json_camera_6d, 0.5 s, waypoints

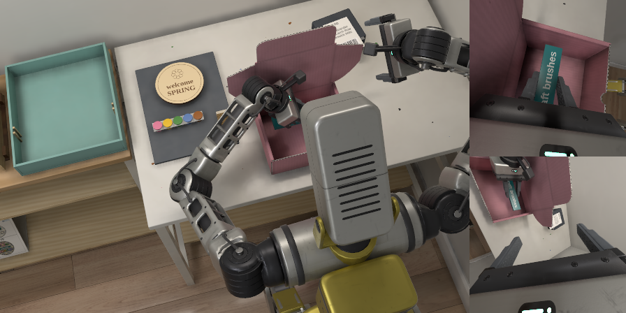R 313 -235 1291, -25 -14 96, -26 -94 -21, 110. L 187 -114 1563, 63 20 75, 24 86 -44, 34. Base. Camera 1446, -6 -43 -90
{"right": {"position": [0.313, -0.235, 1.291], "rotation": [-0.932, 0.301, -0.201, -0.259, -0.943, -0.210], "gripper": 0.110}, "left": {"position": [0.187, -0.114, 1.563], "rotation": [0.736, -0.459, -0.497, 0.242, 0.865, -0.440], "gripper": 0.034}, "base": [0.000, 0.000, 0.000]}

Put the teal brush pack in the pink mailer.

{"right": {"position": [0.313, -0.235, 1.291], "rotation": [-0.932, 0.301, -0.201, -0.259, -0.943, -0.210], "gripper": 0.110}, "left": {"position": [0.190, -0.091, 1.616], "rotation": [0.736, -0.459, -0.497, 0.243, 0.865, -0.439], "gripper": 0.024}, "base": [0.000, 0.000, 0.000]}
